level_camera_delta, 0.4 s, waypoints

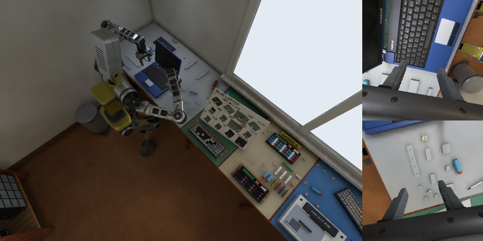R -65 1084 749, 10 99 9, 74 -14 66, 60. L -317 1084 1023, 0 100 1, -74 0 -67, 60. Base. Camera 1268, -2 91 41, 100 2 0

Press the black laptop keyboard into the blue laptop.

done
